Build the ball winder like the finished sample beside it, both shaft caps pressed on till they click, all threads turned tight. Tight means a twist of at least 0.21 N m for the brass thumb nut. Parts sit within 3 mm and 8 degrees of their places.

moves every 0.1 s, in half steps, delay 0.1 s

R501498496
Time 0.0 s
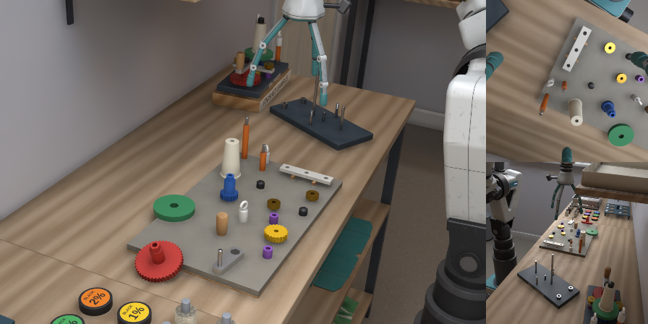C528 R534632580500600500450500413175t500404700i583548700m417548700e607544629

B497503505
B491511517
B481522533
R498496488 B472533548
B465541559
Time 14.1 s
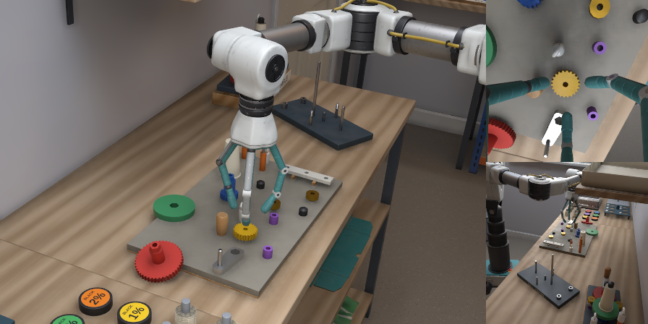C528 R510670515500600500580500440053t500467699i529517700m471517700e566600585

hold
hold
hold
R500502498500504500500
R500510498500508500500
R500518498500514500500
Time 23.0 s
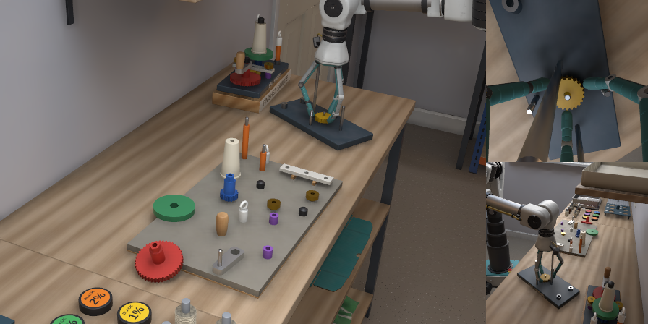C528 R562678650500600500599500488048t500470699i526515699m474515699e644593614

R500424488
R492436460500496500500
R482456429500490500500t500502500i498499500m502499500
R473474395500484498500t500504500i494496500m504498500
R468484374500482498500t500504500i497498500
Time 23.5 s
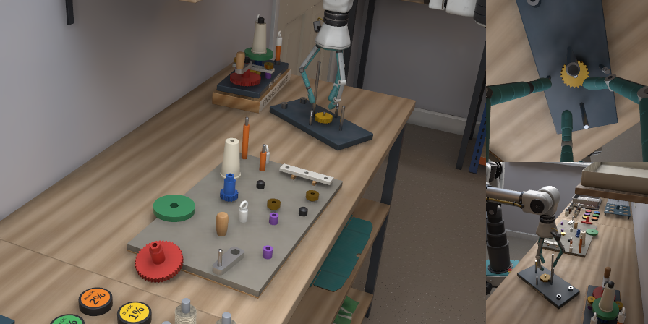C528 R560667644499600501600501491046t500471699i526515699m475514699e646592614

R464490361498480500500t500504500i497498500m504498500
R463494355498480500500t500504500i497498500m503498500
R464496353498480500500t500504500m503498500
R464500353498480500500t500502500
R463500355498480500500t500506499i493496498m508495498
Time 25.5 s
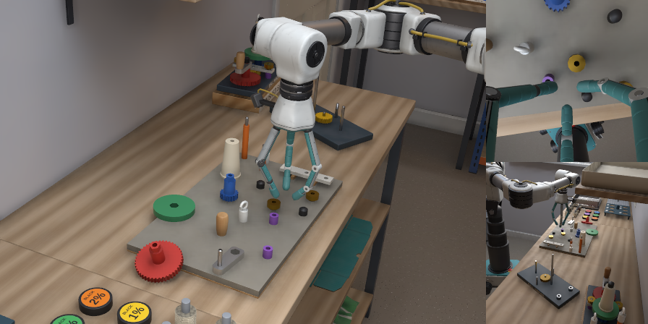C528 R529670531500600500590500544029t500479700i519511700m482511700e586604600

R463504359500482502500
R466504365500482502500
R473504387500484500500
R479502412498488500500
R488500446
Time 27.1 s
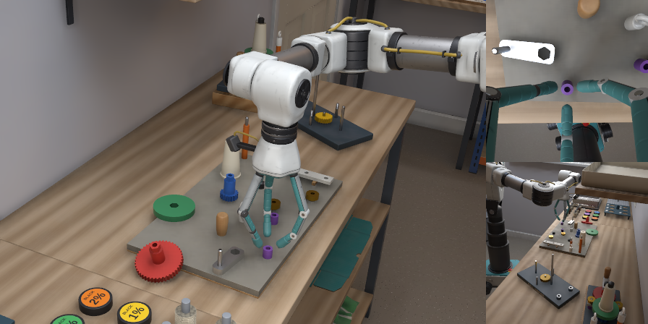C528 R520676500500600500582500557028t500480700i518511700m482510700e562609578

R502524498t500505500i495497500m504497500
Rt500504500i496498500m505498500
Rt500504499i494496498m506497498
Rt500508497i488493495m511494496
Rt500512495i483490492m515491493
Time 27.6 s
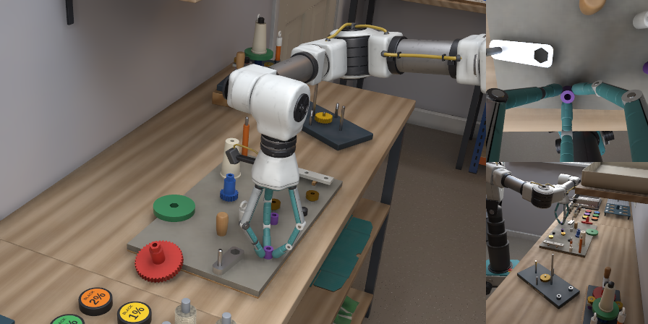C528 R520681500500600500582500557014t500487700i512507700m488507700e562612578

Ri484491493
R503488505
R506472515
R512458542t500510497
R519450574
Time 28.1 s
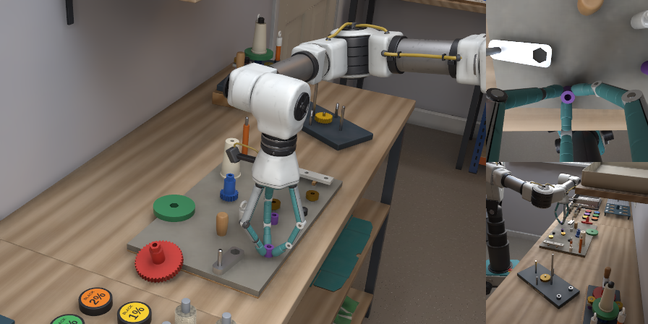C528 R520681500500600500582500557012t500488698i511506699m489506699e563611579

R527452605
R530458626m515494495
R534466637
R534474639
R535478641e614472578
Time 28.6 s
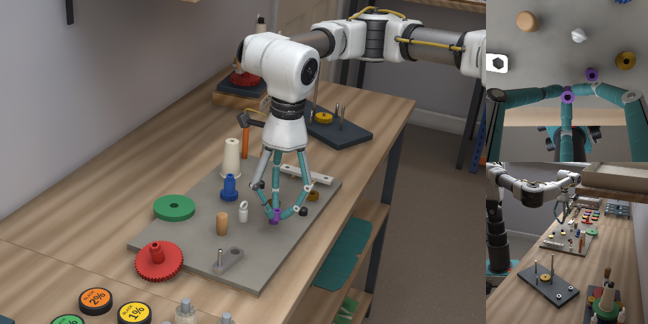C528 R525672521499600500582501557012t500488698i511506699m489506699e576606593

R533482641
R533484641
R535486641
R533486641
R535488641
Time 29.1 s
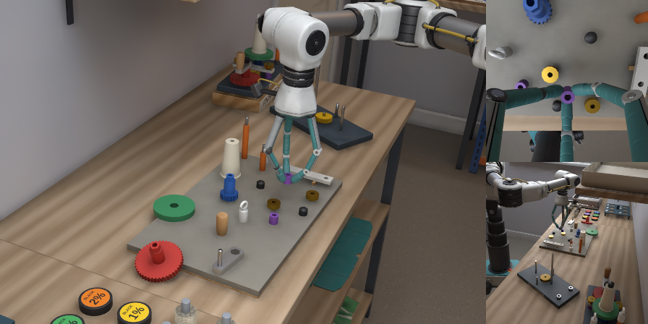C528 R531668546499600500582501557012t500488698i511506699m489506699e599601607

R535488641
R535490643
R533490643
R533492643
R533492641
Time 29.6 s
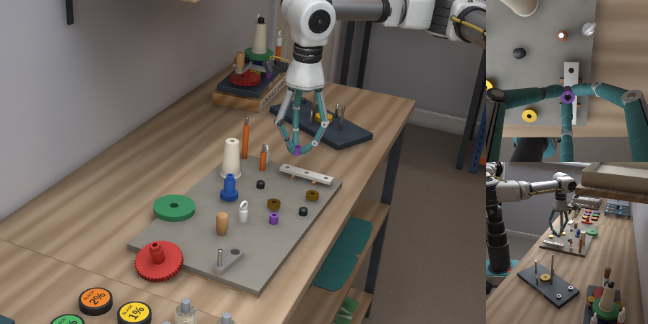C528 R538667575500600499582501557012t500488698i511506699m489506699e620598613

R535492643
R535494643
R535494643
R535496641
R533496641
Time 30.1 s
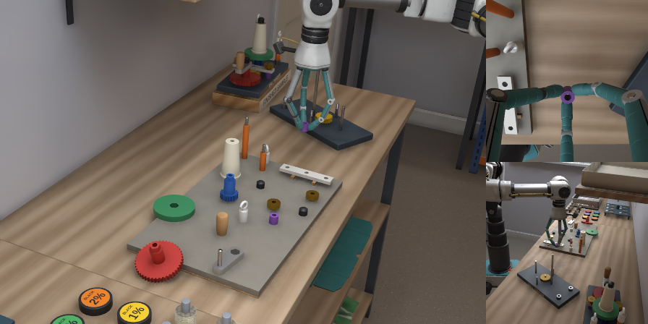C528 R544666604500600499582501557012t500488698i511506699m489506699e634595615

R533500641
R534504637
R530508620
R524512595
R517514561
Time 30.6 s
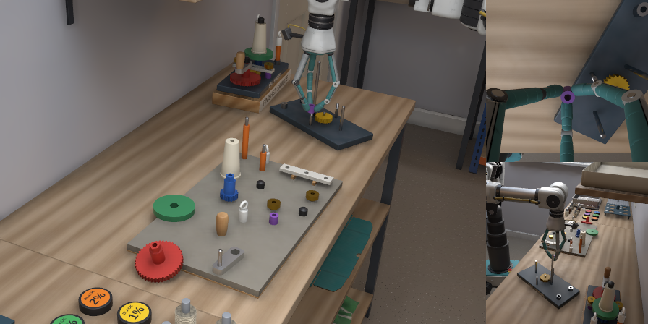C528 R551667635500600499582501557012t500488698i511506699m489506699e639593615

R509510532
Rm515492494
hold
hold
hold
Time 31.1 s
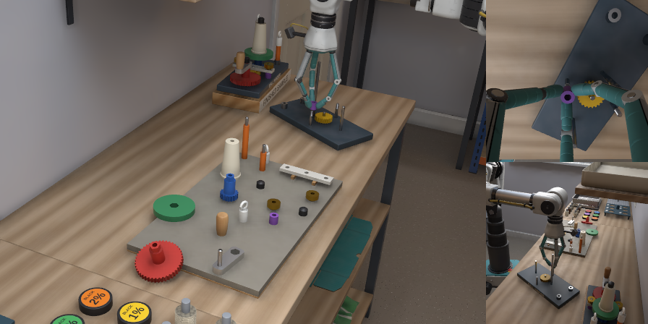C528 R553669643500600500582500557012t500488698i511506699m489506699e639594615

hold
R498500498502500498500
R498504498
R498508498
R500510498
R502512498
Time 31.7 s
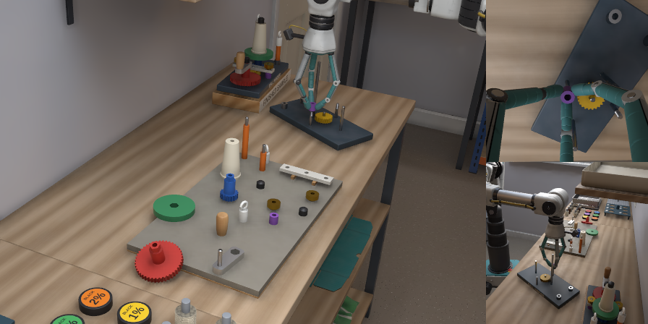C528 R553670643500600501582499557012t500488698i511506699m489506699e638594615

R502512498
R500512498m516493494
R501512496
R501512496
R503512496
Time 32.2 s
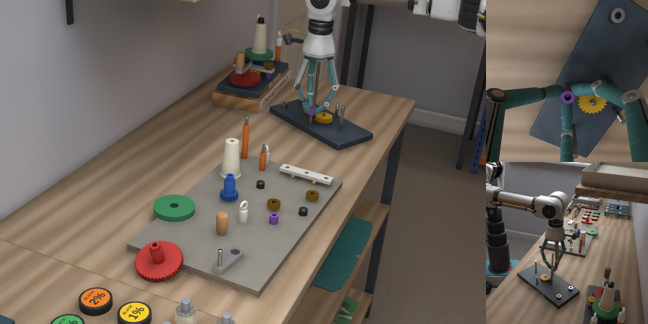C528 R552673644501600501582499557012t500488698i511506699m489506699e637594615

R503512496
R502512498
R502512498
R500512498
R501512496
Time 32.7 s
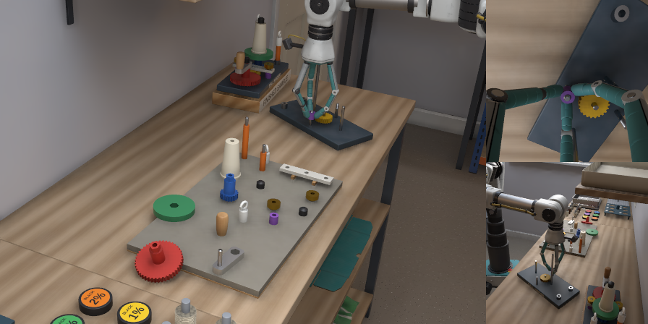C528 R553676644501600501582499557012t500488698i511506699m489506699e637595615

R501512496
R503514496
R502514498
R502512498
R500508498
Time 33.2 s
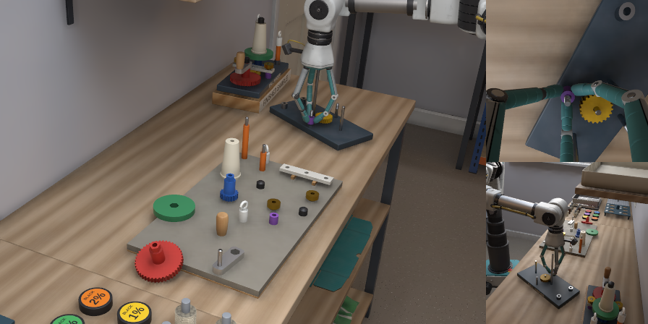C528 R553680644501600501582499557012t500488698i511506699m489506699e637595615

R501504496
hold
hold
Rt500507498i488494496m512494496
R502498498t500502500i496498499m504498499
Rt500499500i501500500m499500500
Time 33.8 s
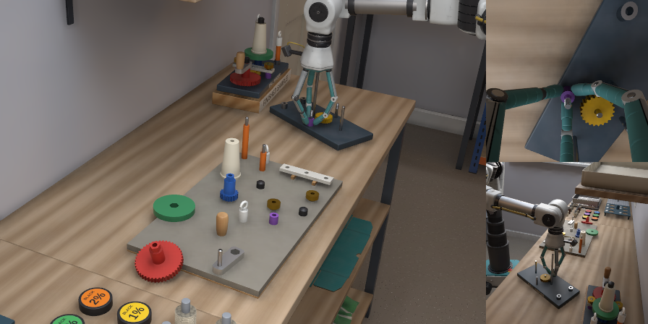C528 R552681643500600501582499557012t500488699i511506699m489506699e637595615

Rt500499500i501500500m499501500
Rt500498500i501501500m499501500
Rt500498500i502501500m498501500
Rt500497500i503502500m497502500
Ri503502500
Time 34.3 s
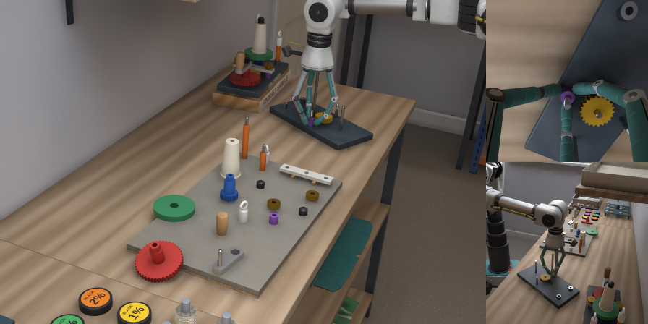C528 R552681644501600501582499557017t500486699i513507700m487507699e637595615

Rt500497500
Ri501501500
hold
R501494496
R501490496t500497501i502501500m498502500
R503472496
R502454498t500498500m498501500
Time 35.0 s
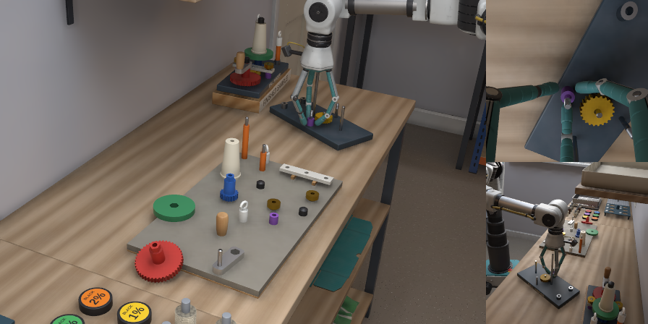C528 R552680643501600501582499557025t500481699i517510700m484510699e637595615

R501434496500502500500
R500424488
R492434460500504500500
R487452427500506500500
R477472395500508500500
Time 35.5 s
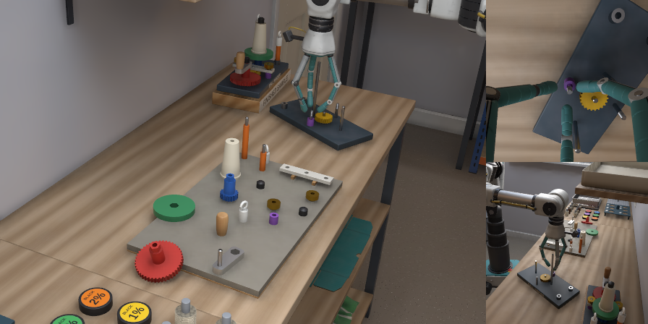C528 R552669642500600501583499556029t500479699i518511700m482511699e638594615

R473484372500510500500
R468492362498510500500
R467496355498510500500
R468500354498510500500e464508501
R468502354498512500500e455504501
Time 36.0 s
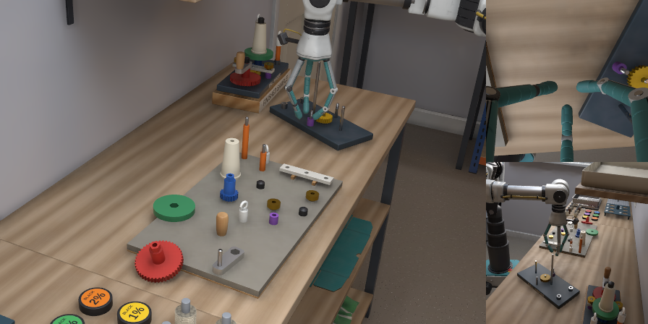C528 R546666619500600501586499551029t500479699i518511700m482511699e635595615

R468504354500512500500e446510496
R467504355500512500500e438514495
R469506356498510500500e432518492
R469506356498510502500e429516489
R469506356498510502500e423514486
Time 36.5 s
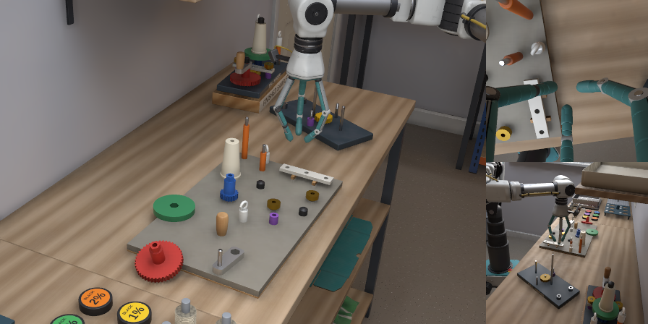C528 R539667590501600501590499544029t500479699i518511700m482511699e624597614

R467506355500510500500e412518481
R467504355500512500500
R467506355500512500500
R469506356498512500500
R469506356498510502500
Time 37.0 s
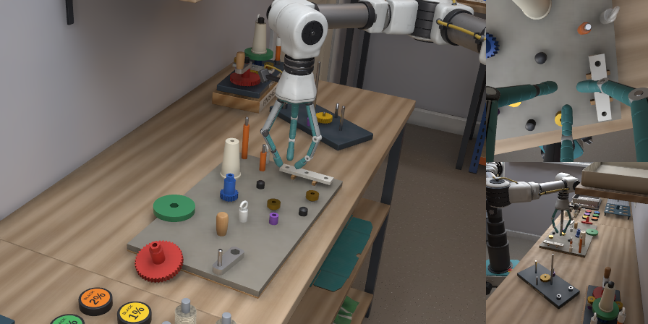C528 R532669561500600501593499537029t500479699i518511700m482511699e606600610

R469506358500510502500
R472506364500510502500e403516447
R477504387500508500500
R483502414500506500500
R490500448
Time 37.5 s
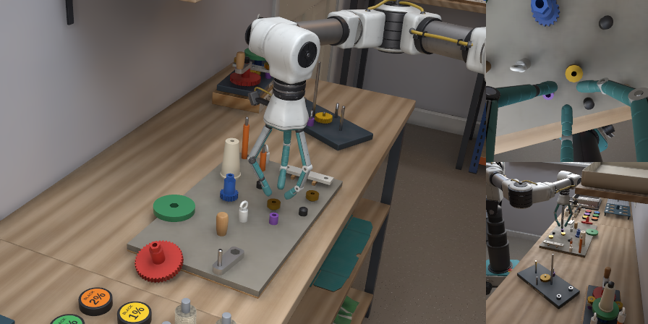C528 R526671534500600500595500531029t500479699i518511700m482511699e585604599

hold
R500498490
hold
hold
R502508498
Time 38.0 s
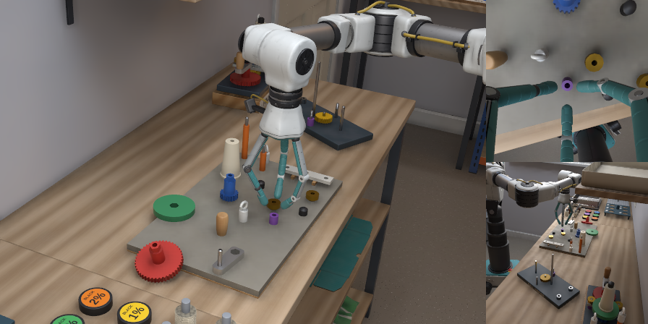C528 R524671528500600500596500529029t500479699i518511700m482511699e580605596

R502520498
R502536498
R502546498t500502500i497498500m502499500
R501546496t500504500i495497500m504498500
R501536496t500504500
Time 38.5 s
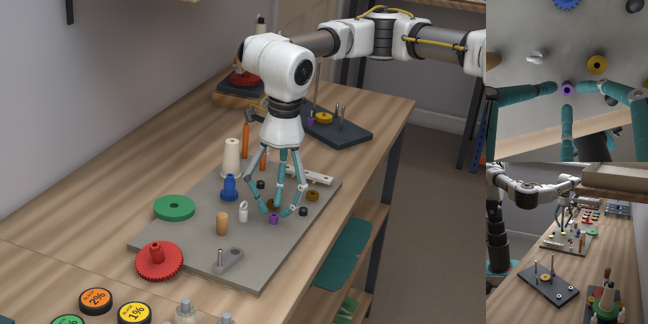C528 R524676528500600500596500529028t500479699i518510700m482510699e580607596

R501522496t500504500i495497500m504498500
R502510498t500504500m504498500
Rt500504500m504498500
Rt500502499i496497498m503498499
Rt500506498i490494496m509495497
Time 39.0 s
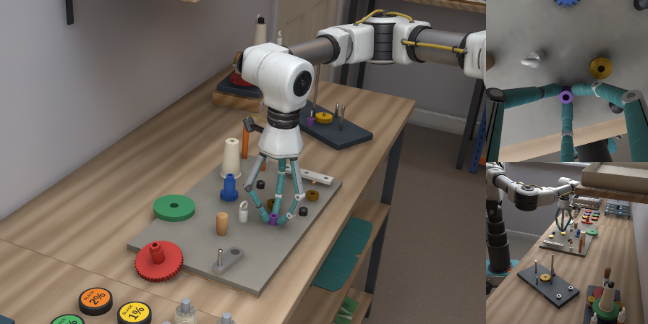C528 R524681528500600500596500529015t500486699i511507700m488508700e581609596

Rt500511496i484491493m514491494
R504488503500502500500m514491494
R506470513500506500500t500509497i489493496m511493496
R515452537500510500500
R528440569500514500500
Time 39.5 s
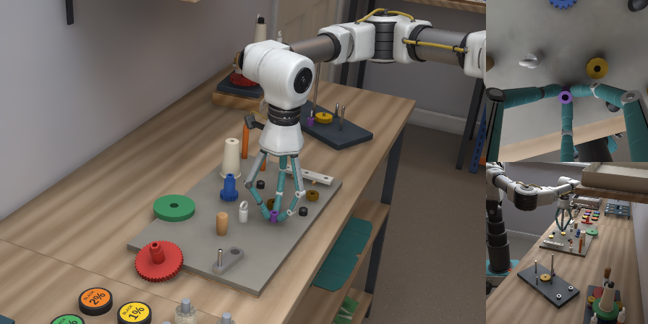C528 R525679529500600500596500528012t500486699i509506699m489507699e581609596

R540438597500518500500i489493495m511493495
R547442618500520500500
R550448627500522500500
R551454631500522500500t500510496i488492495m511492495
R551458633500522500500m512492495
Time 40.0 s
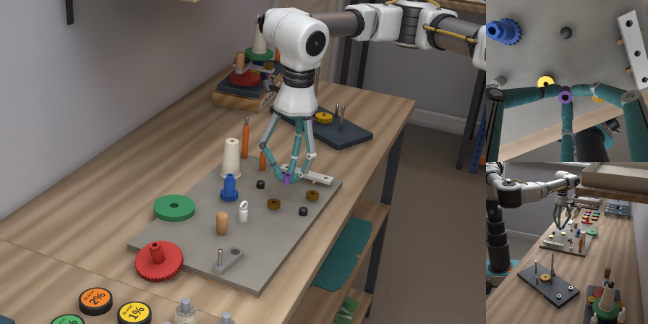C528 R531669547500600500599500517012t500486699i509505699m489507699e597603606

R552462635500522500500m512491495
R552464635500522500500
R552466637502522498500t500511497
R552468635502522498500
R552470637502522498500
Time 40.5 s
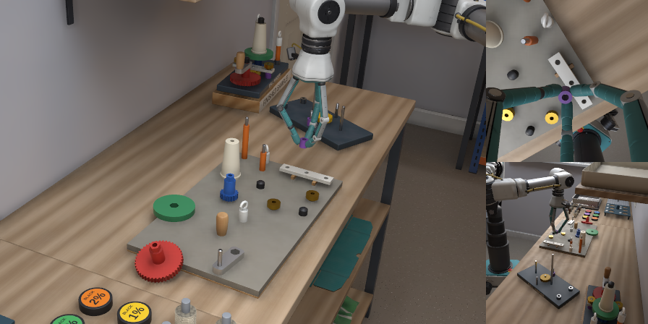C528 R542661578500600499600500500012t500486698i509505699m489506699e621597614

R554472638502522500500
R554472638502522500500
R552470635502522500500
R552470635502522500500i488491495
R552472635500522500500
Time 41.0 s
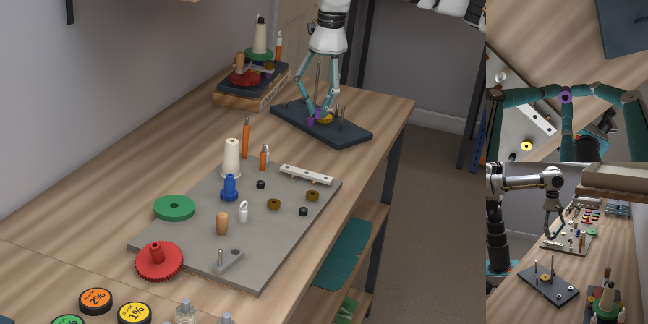C528 R552656603500600500599500486012t500486698i509505699m489506699e640592615

R554472638500522500500
R554472638502522500500e535494497
R552472637502522500500e522500499
R552472635502522500500
R552470635502522500500
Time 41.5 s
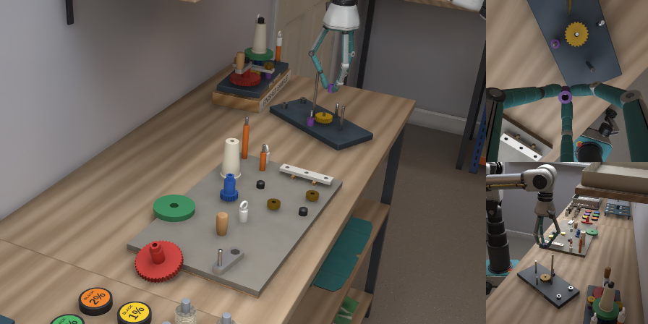C528 R563651633500600500595500470012t500486699i509505699m489506699e649590614

R550474625502520500500
R542476608502518498500
R531496577502512498500
R520526543
R509562518502504500500
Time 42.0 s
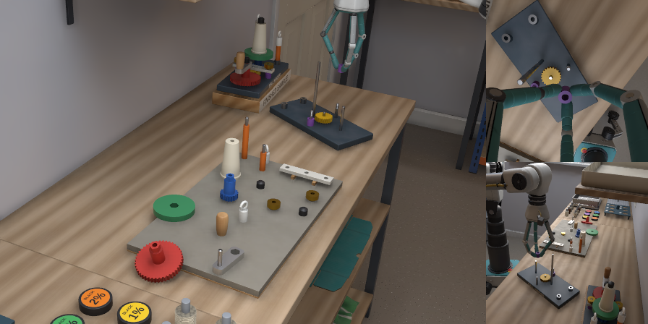C528 R571648656500600500591500458012t500486699i509505699m489506699e649590614

R505594505i488491495m512490495
R502604498
R502596498
R503568496
R503536496
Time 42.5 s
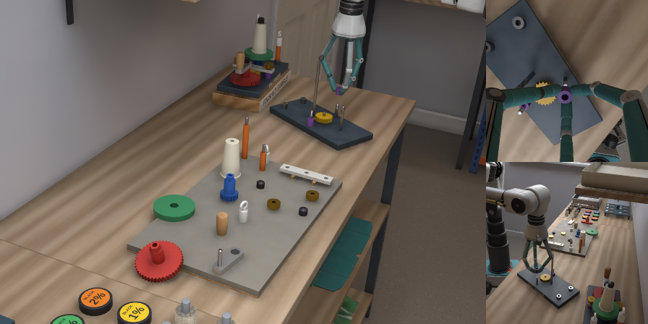C528 R572666658500600500590500457012t500486699i509505699m489506699e650590613

hold
hold
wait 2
R501498496
R501502496
R501506496
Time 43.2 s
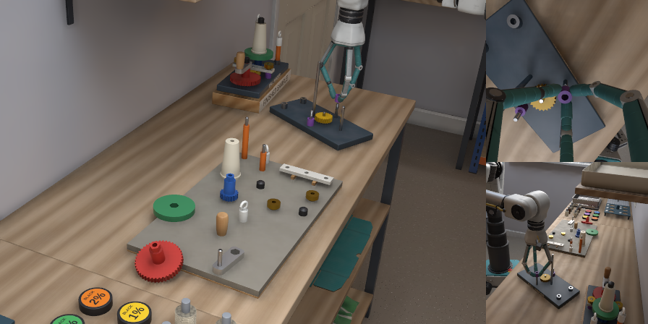C528 R572669658500600500590500457012t500486699i509505699m489506699e651590613

R501508496
R501510496i489490495
R502512498
R502512498
R502512498
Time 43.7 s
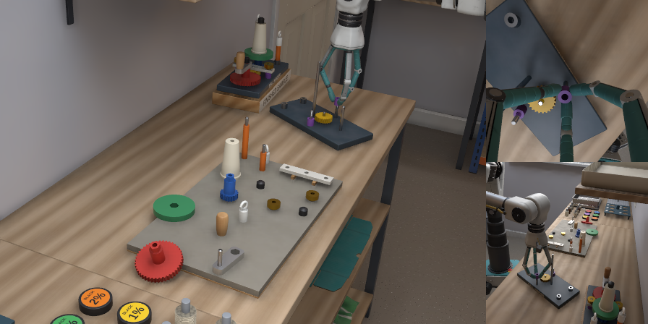C528 R572672658500600500590500457012t500486699i510504699m489506699e650590613

R501512496
R501512496
R501512496
R502512498
R502512498
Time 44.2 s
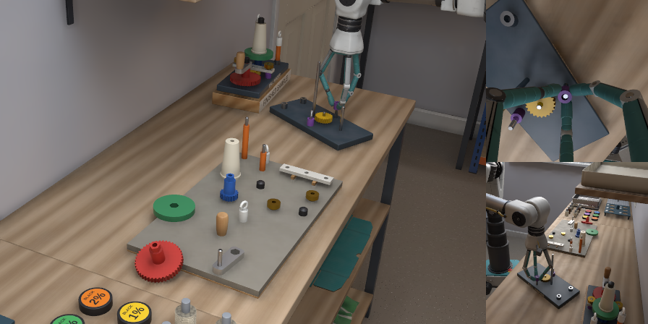C528 R572675657500600500590500457012t500486699i510504699m489506699e650591614

R502512498
R503512496
R503512496
R501512496
R501512496i489492495m511490494
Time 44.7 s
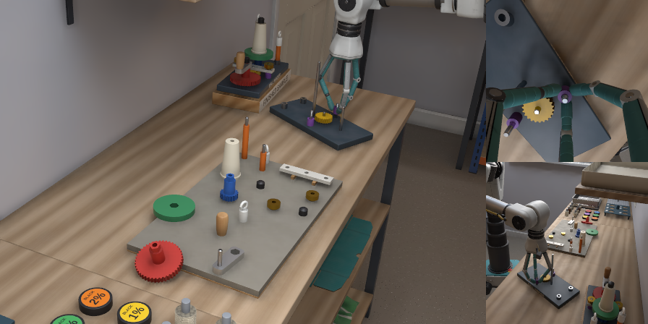C528 R572677658500600500590500457012t500486699i510504699m489506699e650591614

R500512498
R502512498
R502510498
hold
hold
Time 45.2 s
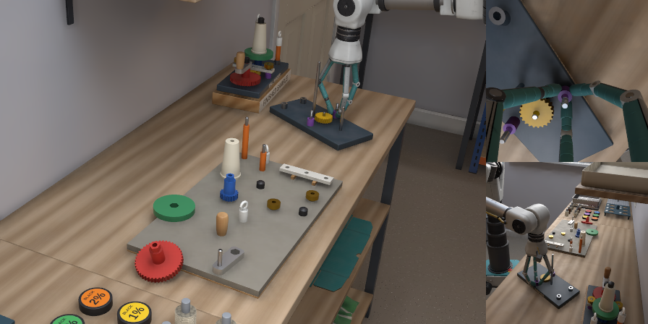C528 R572681658500600500590500457012t500486699i509505699m489506698e649591614

hold
R500498498498500500500t500506498i494495498m505495498
Rt500501500i500500501m500500501
R501496496t500499500i501501500m499500500
R503492496t500498500i501501500m499501500
R503474496t500498500i502501499m498501499
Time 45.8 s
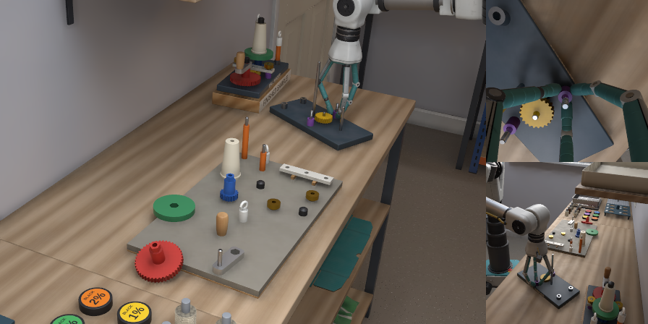C528 R572681658500600500590500457014t500485699i510505700m488507699e649591614

R502450498t500497500m498501500
R502414498t500498500i503501500m498501500
R503388496t500499500i504503500m498501500
R501366496m498501501
R501362494500498500500m498501501e491500503
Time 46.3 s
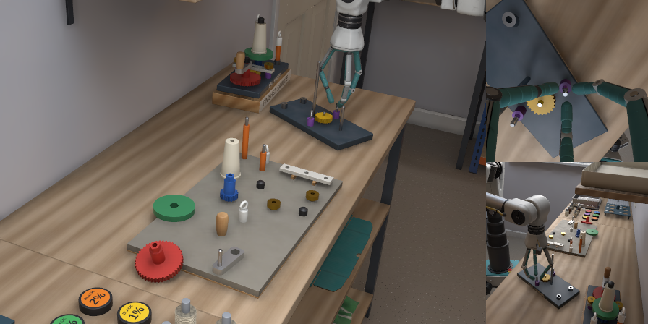C528 R572670658500600500590500457021t500481699i514507699m485508699e650590613

R498376486500490500500i501501501e488504502
R494400473500480500500t500499500
R487434450500468498500
R479464426502458498500t500497501i503501500m497502500
R473488409500452500500t500492501i508504500m492505500
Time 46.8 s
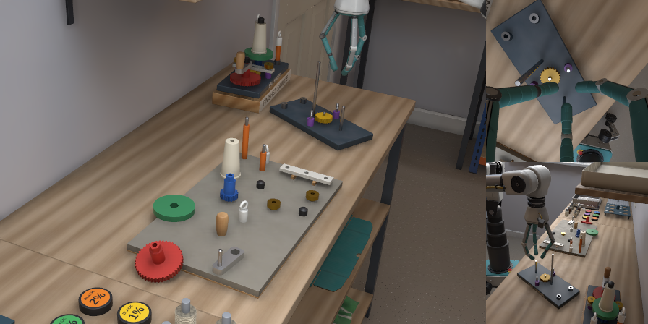C528 R571648654499600500594501465025t500481699i517510700m484509700e650590614

R471504400500450500500t500488500i511506500m489507500
R471514399500450500500
R471522399500450500500
R471526399500450500500
R471528399498450500500
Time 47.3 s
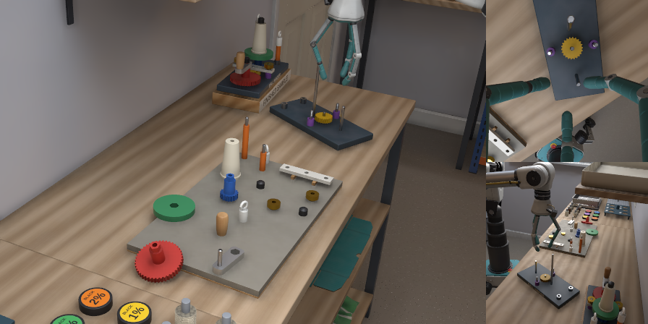C528 R565648636500600501600500498051t500468699i528516700m472516700e650590613

R471530399498448500500
R471532400498448500500
R471534400498448500500
R473534401500450500500
R470534402500450502500
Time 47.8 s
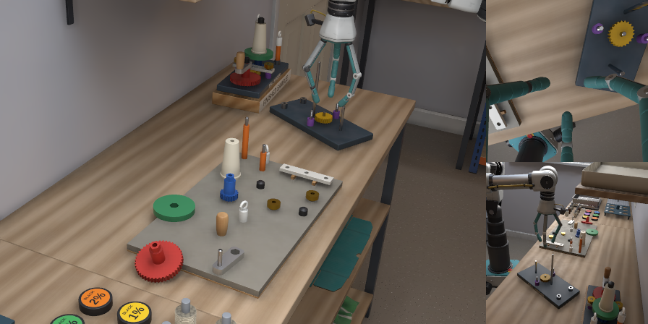C528 R559654618500600500595500530051t500468699i528516700m472516700e647590614

R472534403500450502500
R470534402498450500500
R472532403498450500500
R470532402500448500500
R472534403500448500500
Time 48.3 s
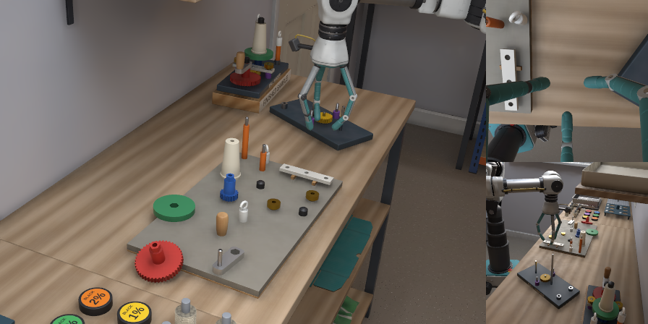C528 R552662597500600500577500564051t500468699i528516700m472516700e639593615

R472532403500450502500e445514500
R473532409500454500500
R477524424500460500500
R485518441500470500500
R492510462500482502500
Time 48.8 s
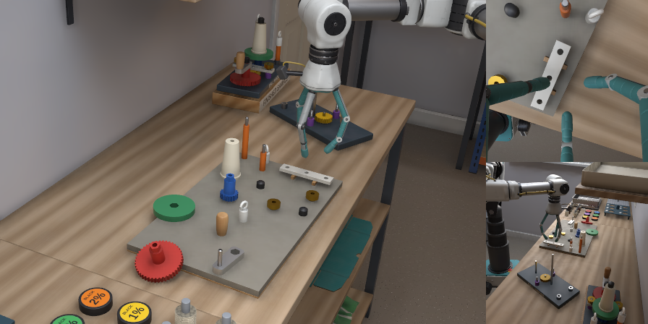C528 R546669579500600501552499586051t500468699i528516700m472516700e627596614

hold
hold
R501498496
hold
hold
R500508498
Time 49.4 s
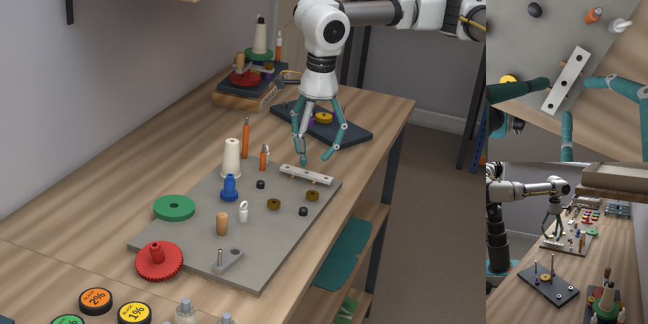C528 R545671575499600500545500589051t500468699i528516700m472516700e625597614

R500518498
R500534498
R500544498
R502544498
R502536498500500500500t500502500i497498500m503498500
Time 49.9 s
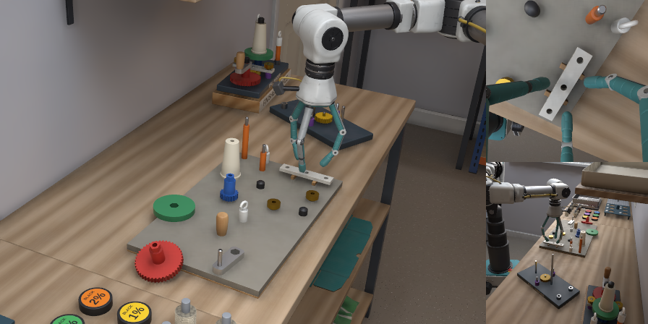C528 R544676575499600500545500589051t500468699i528516700m472516700e624598614

R502522498t500508500i492496500m507496500
Rt500511500i489494500m511494500
Rt500501500i497499499m502499499
Rt500505499i491495498m508495498
R500504498t500510497i486492495m514492496
